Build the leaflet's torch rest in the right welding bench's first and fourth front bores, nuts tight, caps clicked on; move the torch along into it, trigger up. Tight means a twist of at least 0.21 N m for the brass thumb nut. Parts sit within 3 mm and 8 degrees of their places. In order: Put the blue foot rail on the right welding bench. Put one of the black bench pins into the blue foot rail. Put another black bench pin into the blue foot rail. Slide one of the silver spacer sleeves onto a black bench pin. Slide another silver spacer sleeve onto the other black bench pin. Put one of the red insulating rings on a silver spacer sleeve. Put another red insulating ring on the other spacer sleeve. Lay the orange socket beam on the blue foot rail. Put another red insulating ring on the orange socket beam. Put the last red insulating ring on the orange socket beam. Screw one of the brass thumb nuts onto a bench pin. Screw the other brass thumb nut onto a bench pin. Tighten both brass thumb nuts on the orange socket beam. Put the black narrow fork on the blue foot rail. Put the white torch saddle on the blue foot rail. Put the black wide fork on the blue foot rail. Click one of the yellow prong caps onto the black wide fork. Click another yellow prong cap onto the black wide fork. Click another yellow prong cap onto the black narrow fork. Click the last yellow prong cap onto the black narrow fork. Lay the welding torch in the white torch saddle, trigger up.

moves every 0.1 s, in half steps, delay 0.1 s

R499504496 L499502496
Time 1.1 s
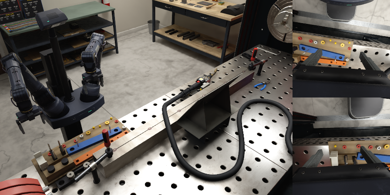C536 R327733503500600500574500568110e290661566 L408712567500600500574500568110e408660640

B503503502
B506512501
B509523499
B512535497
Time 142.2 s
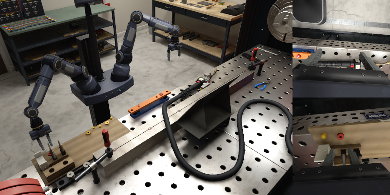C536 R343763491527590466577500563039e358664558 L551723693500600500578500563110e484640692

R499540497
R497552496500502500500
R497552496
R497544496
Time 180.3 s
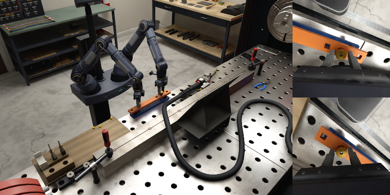C536 R477763589500600500506500600040e429656606 L520763624499600500550500587040e501651665

R506500497500400500500 L503500495501398498500
R505500496500402500500 L505500496500400500500
R504502497500404500500 L505500496502402501500
R504502497500402500500e453464502 L505500496502400501500e456464538
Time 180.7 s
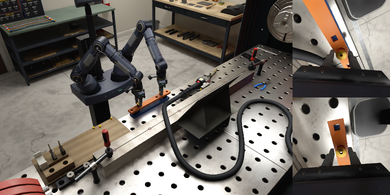C536 R477763589500600500437499578040e426656597 L520763624500600500478500597040e497650661

R505502496500400500500 L505502498501398498500
R505502498500400500500 L505502498501400498500
R505502496500402500500 L505500496500400500500
R505500498500408500460 L507498495501406498460
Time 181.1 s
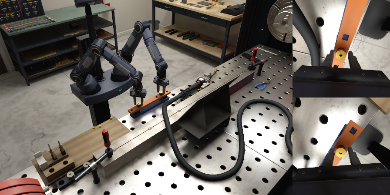C536 R477763589500600500401500514040e424657590 L519763624500600500417500556040e493649657

R505500498500442500500 L506500497501442498500
R505502498 L506500497501478498500
R505502498500498500500
R505502496
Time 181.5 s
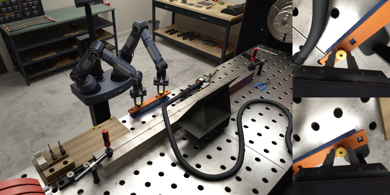C536 R477763589500600500404500471030e422658585 L520763624500600500401500513029e490649653

hold
R504502497500508500500 L505500496502508501500
R504502497500544500500 L505500496502546501500
R502502496500584500500e478450565 L505500496501586498500
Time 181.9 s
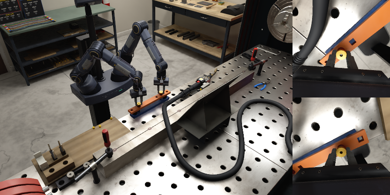C536 R477763589500600500404500473028e422658586 L520763624499600500401499515028e490649653

R502502496500604500500 L505500496500604500500
R502502496500610500500 L504500497500606500500
R502502496500610500500 L504500497500606500500
R502502496499610502500 L504500497500608500500
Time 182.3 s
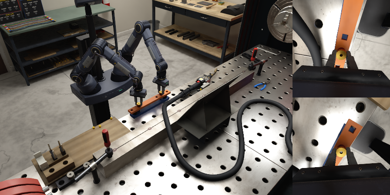C536 R477763589500600500408500540028e425656593 L520763624500600500434500575028e494649658

R502502496499606502500 L504500497500606500500
R502502496499606502500e479460580 L504500497500604500500
R502502496501608503500 L504500497500606500500
R502502496501608503500 L504500497500606500500
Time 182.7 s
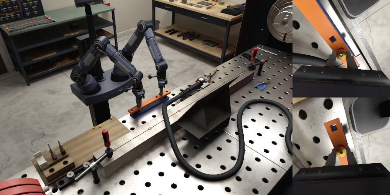C536 R477763589500600500466500594028e428656601 L520763624500600500509500600028e499650662

R502502496499608502500 L504500497500606500500
R502502496500608500500e478468586 L504500497500606500500
R502502496500608500500 L504500497500606500500
R501502498499606502500 L504500497500604500500
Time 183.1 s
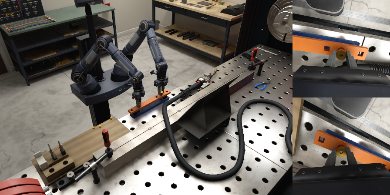C536 R477763589500600500544500590028e431656611 L520763624500600500578500562028e503652666

R501502498502610501500 L504500497500608500500
R501502498502608501500 L504500497500606500500
R501502498501608503500 L504500497500608500500
R501502498499610502500e478486590 L504500497500608500500
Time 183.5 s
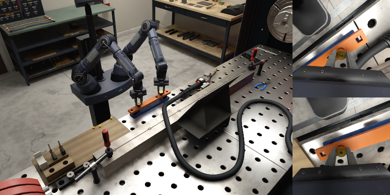C536 R477763589500600500595500532028e434659619 L520763624500600500599500488028e506654670

R501502498499608502500 L504500497500604500500
R501502498500610500500 L504500497500606500500
R504502497502608501500e478492586 L504500497500606500500
R504502497501608503500 L504500497500608500500e481478563
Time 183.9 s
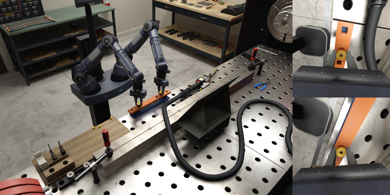C536 R477763589501600500589499454028e438663628 L520763624500600500561500421028e509657674

R504502497499610502500 L504500497500608500500
R504502497500608500500 L504500497500608500500
R504502497500606500500 L505498496500606500500
R504502497499606502500 L505498496500604500500
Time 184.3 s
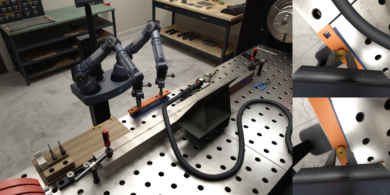C536 R477763589500600500527500404028e441669636 L520763624500600500484500401028e514660677

R502502496499608502500e478504581 L505498496500608500500
R502502496500600500500 L505498496500600500500
R502502496500562500500 L505498496500560500500
L505498496500522500500
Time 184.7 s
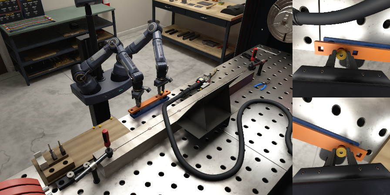C536 R477763589500600500453500412028e444675642 L520763624500600500420500440028e517663680

hold
hold
R502502496501500503512 L505498496500498500512
hold
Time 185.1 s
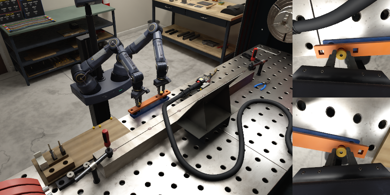C536 R477763589501600500444500417028e444676643 L520763624500600500414500449028e517664680

hold
R502502496500498500500
hold
hold
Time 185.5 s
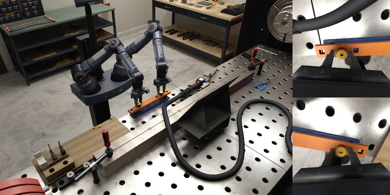C536 R477763589500600500444500417040e444676643 L520763624500600500414500449040e517663681

R505500496500492500500 L501502494499492502500
R505500496500456500500 L501502494499456502500
R505502496500416500500e454450534 L503500495500416500500
R505502496500398500500 L504498493500398500500
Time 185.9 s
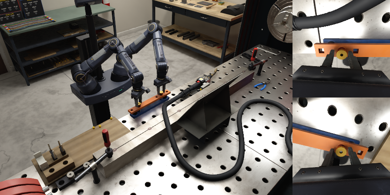C536 R477763589500600500456500410040e444675641 L520763624499600500422500437040e517663680

R506500497500394500500 L503500495500394500500
R505502496500394500500 L501500494500394500500
R505502496498394499500e445440520 L503500495500394500500
R504500497498394499500 L504500493500394500500
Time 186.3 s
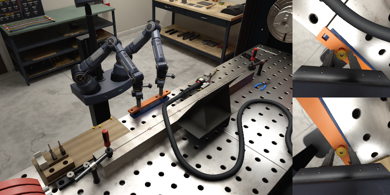C536 R477763589500600501531501405040e441669635 L520763624500600500489500401040e513659677

R504500497500396500500 L503500495500394500500
R505502496500392500500 L501500494500392500500
R506502497500394500500e447444509 L503502495502396501500
R506500497500396500500 L503500495502396501500
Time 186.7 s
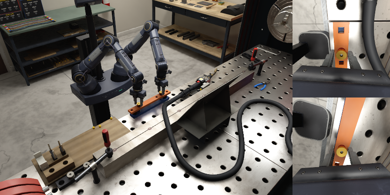C536 R477763589500600500590500457040e438663628 L520763624500600500564500423040e509656673

R505500496500396500500 L503500495500394500500e453456536
R505502496500394500500 L503500495500394500500
R504502497500394500500 L505500496500394500500
R505500496500396500500 L503500495500396500500
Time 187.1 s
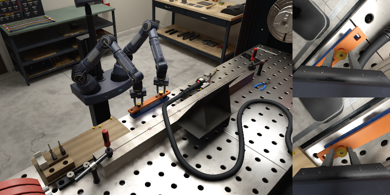C536 R477763589500600500594500534040e435659619 L520763624500600500600500492040e507654671

R504500497500394500500 L502500496502394501500
R506502497500394500500e446454502 L503500495502394501500
R505502496500392500500 L503502495500392500500
R505502496498394499500 L505502496500394500500
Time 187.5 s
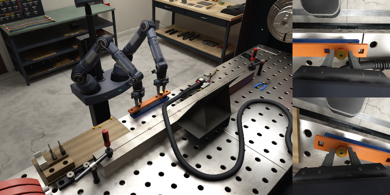C536 R477763589500600501542499591040e431657610 L520763624499600500576500565040e503652667

R505500496498396499500 L505500496502396501500
R505502498499396502500 L505500496502394501500
R504500497500394500500 L505500496501392498500
R504502497500396500500 L504500497501394498500
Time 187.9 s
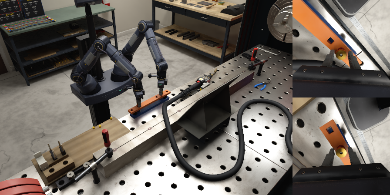C536 R477763589500600500464500593040e428656601 L520763624499600500506500600040e499651663

R505502496500394500500e455464498 L504500497500394500500
R506502497500396500500 L506502497502396501500
R505500496500394500500 L505500496503394499500
R505502496500394500500 L505500496501394498500
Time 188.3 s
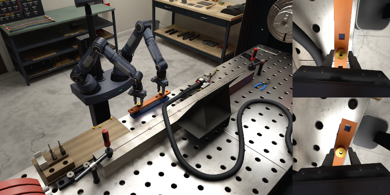C536 R477763589500600500408500540040e425656593 L520763624499600500433500574040e495649658

R505502498500400500460 L506500497501400498460
R505502498500438500500 L506500497501438498500e461466545
L506500497501478498500
R504500497500498500500
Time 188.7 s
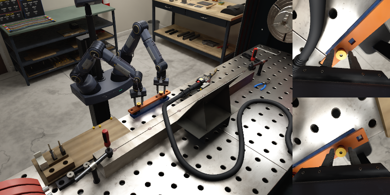C536 R477763589500600500403500475040e423658586 L520763624500600500401500517036e490649654

hold
R504502497
R504502497499508502500 L505500498502508501500
R504502497499544502500 L505500498502544501500
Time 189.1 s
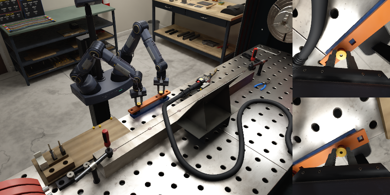C536 R477763589500600500403500474029e422658586 L520763624500600500401500516028e491649654

R502502496500586500500e478452565 L505500498501584498500
R502502496500606500500 L505500498501604498500
R502502496501606503500 L505500498500606500500
R502502496501608503500 L505500498500610500500
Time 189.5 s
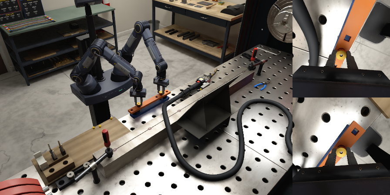C536 R477763589501600500403501525029e424657592 L520763624500600500422500562028e494649657

R502502496499608502500 L505500498501608498500
R502502496499608502500e482460579 L504500497501608498500
R502502496502608501500 L505500496500608500500
R502502496502606501500 L505500496500606500500
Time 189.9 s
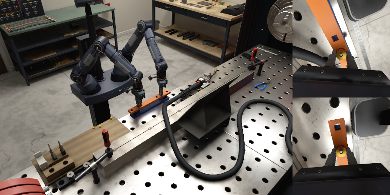C536 R477763589500600500451500587029e427656600 L520763624500600500492500600028e498650662

R502502496501608503500 L505500496500606500500
R502502496501608503500e480470585 L505500496500606500500
R502502496501606503500 L505500496500606500500
R502502496502608501500 L505500496500608500500
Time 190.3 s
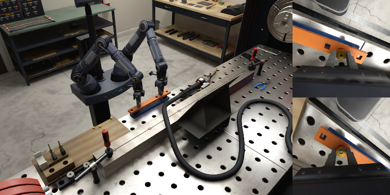C536 R477763589500600500528500596029e430656609 L520763624500600500565500576028e502652666

R502502496500608500500 L505500496500606500500
R502502496500610500500 L505500496500608500500
R502502496502608501500 L505500496500608500500
R502502496502606501500e480482587 L505500496499604502500
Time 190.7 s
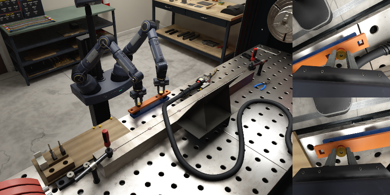C536 R477763589500600500589500545029e434658618 L520763624500600501600500505028e506654669

R502502496500608500500 L503500495499608502500
R502502496499608502500 L503500495500608500500
R502502496499606502500 L503500495500606500500
R502502496499608502500 L503500495500608500500
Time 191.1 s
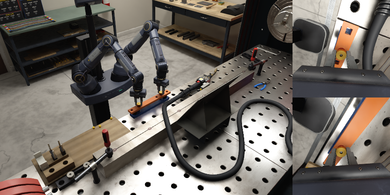C536 R477763589500600500595500469029e438662627 L520763624500600500574500433028e509656673

R502502496499608502500 L502500496500608500500
R502502496501606503500e478500586 L502500496500606500500
R502502496501608503500 L502500496499608502500
R502502496499606502500 L502500496499604502500
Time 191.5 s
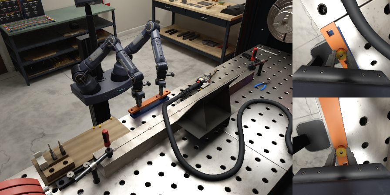C536 R477763589500600500543500410029e441668635 L520763624500600500502500400028e513659676

R502502496499608502500 L502498496499606502500e480476562
R502502496499608502500 L502498496499608502500
R502502496500598500500 L502498496499600502500
R502502496500562500500e471494569 L504498497499562502500
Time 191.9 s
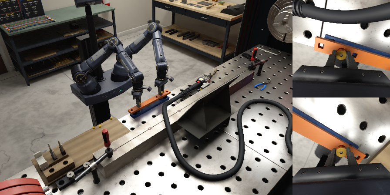C536 R477763589500600500466500406029e444674641 L520763624500600501430500428028e516663679

L504498497499520502500
R502502496501504503500
hold
hold
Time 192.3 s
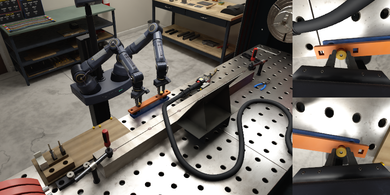C536 R477763589500600500441500419029e445677643 L520763624500600500413500451028e518664681

R502502496500500500511 L504498497500498500511
hold
hold
hold
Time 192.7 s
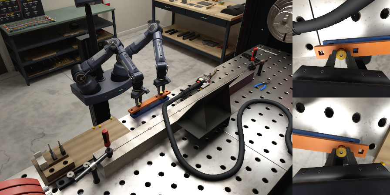C536 R477763589500600500440500420029e445677643 L520763624500600500413500451033e518664681

hold
L502502492499500502500
R505502496500492500500 L502502492499492502500
R505502496500454500500 L502500492500456500500
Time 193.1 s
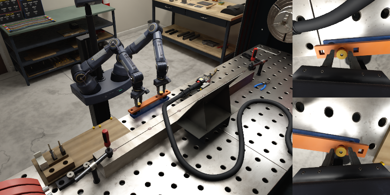C536 R477763589500600500441500419040e445677643 L520763624500600500413500450039e518664681

R504502497500414500500 L504500493500416500500
R505500496500398500500 L503500495500398500500
R506502497500394500500e450442525 L503500495500392500500
R505502496500392500500 L501500494500392500500
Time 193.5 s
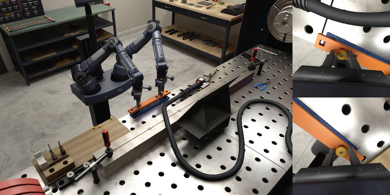C536 R477763589500600501499501400040e443672639 L520763624500600501458500409039e515662679

R505500496500392500500 L503500495500394500500
R505500496500392500500 L501500494500394500500
R505502498498394499500 L503500495500394500500
R505500498498394499500e446442516 L503500495500392500500
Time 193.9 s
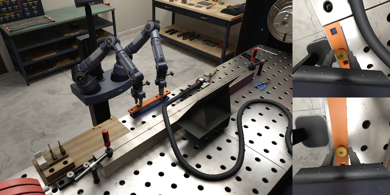C536 R477763589500600500571501430040e440666632 L520763624500600500536500407039e512658675

R505500496500394500500 L503500495500392500500
R505502496500392500500 L503500495500394500500
R505502496500394500500 L503500495500394500500
R505500496500394500500 L503500495502392501500
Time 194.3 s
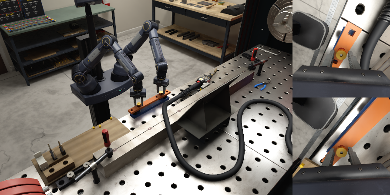C536 R477763589500600500600500502040e437661624 L520763624500600500592500461039e508655672

R505500496500394500500e446448502 L503500495502394501500e454458534
R504502497500394500500 L505502496500396500500
R505502498500394500500 L504502497500396500500
R505500496500394500500 L503500495500394500500
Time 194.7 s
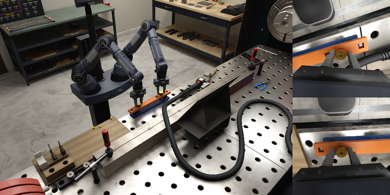C536 R477763589500600501568500573040e433658616 L520763624500600500592500539039e505653669

R505500496500394500500 L505500496500392500500
R505502496500396500500 L503500495502394501500
R506502497498396499500e451460502 L503500495502396501500
R505502496498396499500 L505500496500396500500
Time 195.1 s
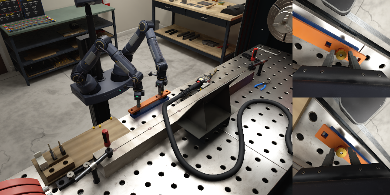C536 R477763589500600501495499600040e429656605 L520763624499600500536500593039e501652665

R504500497500394500500 L504500497501394498500
R504500497500394500500 L505500496503396499500
R505502498500394500500 L505502496502394501500
R505502496500394500500e455466498 L505500496500394500500
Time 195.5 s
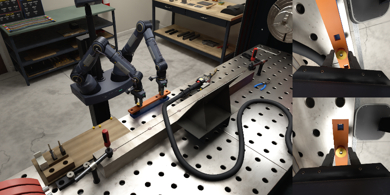C536 R477763589500600500424500565040e426656597 L520763624500600500458500591039e497650660

R505502496500396500500 L504500497501396498500
R505502498500394500500 L505500498501394498500
R505502496500402500461 L506500497501402498461
R505500496498440499500 L506500497500440500500e462464543
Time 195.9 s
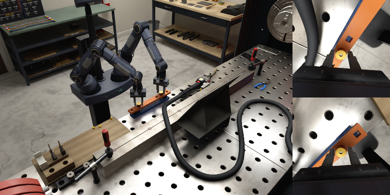C536 R477763589500600501400500493040e424657589 L520763624500600500406500534039e492649655

R505500498500478500500 L506500497502478501500
R506502501
hold
hold
